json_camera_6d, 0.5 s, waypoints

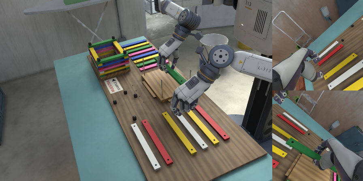R 148 -99 1029, 10 77 63, -92 31 -23, 19, tips 15 30 124, 23 63 126, 6 64 124, -10 43 56, -22 42 51. L 171 65 799, 10 77 62, 96 -25 16, 36, tips 15 -21 124, 24 -72 125, 6 -72 125, -10 -40 66, -21 -39 59. Base. Camera 756, -10 -77 -63
{"right": {"position": [0.148, -0.099, 1.029], "rotation": [0.377, 0.552, -0.744, -0.920, 0.314, -0.234], "gripper": 0.019, "thumb": [0.015, 0.030, 0.124], "index": [0.023, 0.063, 0.126], "middle": [0.006, 0.064, 0.124], "ring": [-0.010, 0.043, 0.056], "little": [-0.022, 0.042, 0.051]}, "left": {"position": [0.171, 0.065, 0.799], "rotation": [-0.274, -0.582, 0.766, 0.957, -0.247, 0.155], "gripper": 0.036, "thumb": [0.015, -0.021, 0.124], "index": [0.024, -0.072, 0.125], "middle": [0.006, -0.072, 0.125], "ring": [-0.010, -0.040, 0.066], "little": [-0.021, -0.039, 0.059]}, "base": [0.000, 0.000, 0.000]}

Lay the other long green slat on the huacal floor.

{"right": {"position": [0.075, -0.126, 1.086], "rotation": [0.376, 0.553, -0.743, -0.921, 0.311, -0.235], "gripper": 0.004, "thumb": [0.017, 0.048, 0.118], "index": [0.022, 0.053, 0.123], "middle": [0.006, 0.057, 0.122], "ring": [-0.010, 0.042, 0.056], "little": [-0.021, 0.041, 0.051]}, "left": {"position": [0.171, 0.065, 0.800], "rotation": [-0.274, -0.582, 0.766, 0.957, -0.247, 0.155], "gripper": 0.036, "thumb": [0.015, -0.021, 0.124], "index": [0.024, -0.072, 0.126], "middle": [0.006, -0.072, 0.125], "ring": [-0.010, -0.040, 0.066], "little": [-0.021, -0.039, 0.060]}, "base": [0.000, 0.000, 0.000]}
